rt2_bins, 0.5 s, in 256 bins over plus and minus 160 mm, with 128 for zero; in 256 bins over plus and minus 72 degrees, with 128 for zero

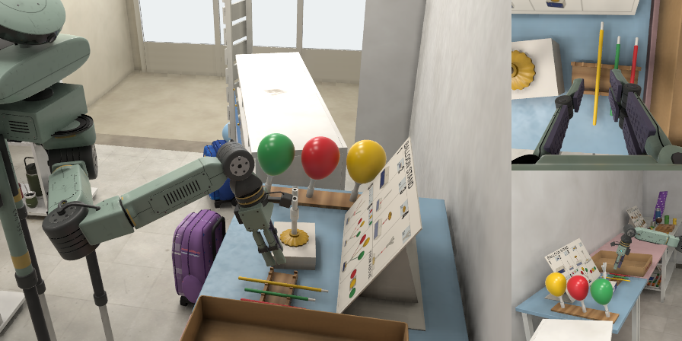R 803 -105 116, 34 7 -94, 12 -99 -3, 34. Base. Camera 1059 -1065 877, -26 84 -48, 96 29 -2

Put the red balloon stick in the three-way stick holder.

0 140 77 102 121 166 121 204 128 128 128
